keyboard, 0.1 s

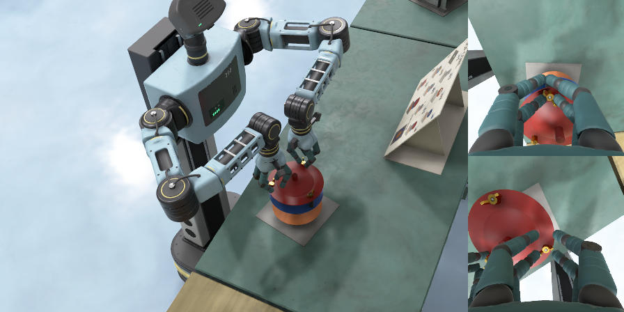R -47 1302 1046, 3 100 -7, -92 0 -39, 19, tips 19 -18 131, 19 18 131, -19 17 131, -19 -17 131. L 51 1325 1153, 4 100 4, 77 0 -64, 0, tips 18 6 130, 19 -7 130, -19 -6 130, -19 20 132. Base. Camera 2292, -9 74 66, 99 13 0

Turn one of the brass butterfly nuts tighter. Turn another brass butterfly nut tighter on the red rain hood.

R> d2 w3 k1 q12 l2 x1
